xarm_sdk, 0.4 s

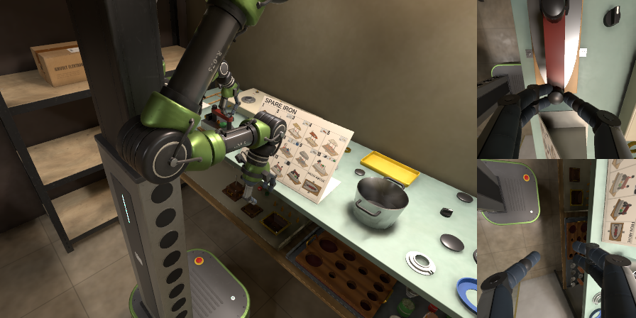R 161 -217 164, 31 1 -95, 95 4 31, 49, tips 0 -34 146, 12 32 147, -12 32 147. L 470 280 146, -1 -1 -100, 99 -11 -1, 16, tips 0 18 144, 12 -14 146, -12 -15 146. Base. Camera -364 -641 775, 57 58 -59, 73 -68 4
right.set_servo_cartesian([161.1, -217.2, 163.9, 162.1, 0.1, 92.3])
right.set_gripper_position(332)
right.move_thumb(0.0, -33.9, 145.8)
right.move_index(11.5, 32.4, 146.7)
right.move_middle(-11.5, 32.4, 146.7)
left.set_servo_cartesian([470.2, 280.0, 145.9, -179.5, 0.4, 83.8])
left.set_gripper_position(106)
left.move_thumb(0.0, 18.1, 144.4)
left.move_index(11.5, -14.4, 146.0)
left.move_middle(-11.5, -15.1, 146.2)
base.move(0.0, 0.0, 0.0)

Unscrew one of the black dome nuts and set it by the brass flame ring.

right.set_servo_cartesian([160.7, -217.1, 164.0, 162.1, 0.1, 92.3])
right.set_gripper_position(334)
right.move_thumb(0.0, -34.2, 145.9)
right.move_index(11.5, 32.8, 146.7)
right.move_middle(-11.5, 32.8, 146.7)
left.set_servo_cartesian([470.2, 279.7, 146.4, -179.9, 0.3, 59.4])
left.set_gripper_position(134)
left.move_thumb(0.0, 19.6, 144.4)
left.move_index(11.5, -15.9, 146.0)
left.move_middle(-11.5, -17.6, 146.4)
base.move(0.0, -0.1, 0.0)
